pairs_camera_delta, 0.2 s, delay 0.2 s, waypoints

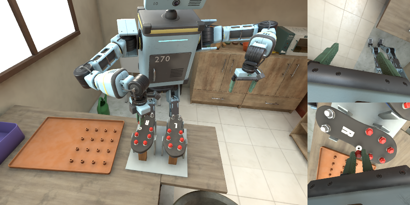R -66 91 817, -3 78 63, 55 53 -64, 16. L 483 -70 937, -1 78 62, -100 -1 0, 100. Base. Camera 768, 1 -78 -62

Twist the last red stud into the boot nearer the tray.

R: position x=-1 y=+10 z=+7 rotation rx=+0.0 ry=+0.1 rz=+0.1 grip=-16 | L: position x=+0 y=+1 z=+0 rotation rx=+0.0 ry=-0.3 rz=+0.4 | base forward=+0 left=+0 turn_left=+0.0
